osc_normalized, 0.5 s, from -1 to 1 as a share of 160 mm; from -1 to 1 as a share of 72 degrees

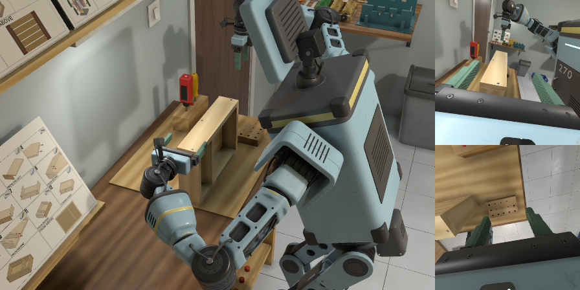R 441 -416 292, 1 0 -100, -1 -100 0, 70. L 406 159 307, -1 -100 0, -100 1 0, 105. Base. Camera -193 1407 1281, 30 -76 -58, -93 -37 0

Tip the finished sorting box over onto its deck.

[-0.015, -0.005, 0.003, 0.000, 0.000, 0.000, -0.27, 0.000, 0.000, 0.000, 0.000, 0.000, 0.000, -0.91, -0.004, -0.004, 0.000]
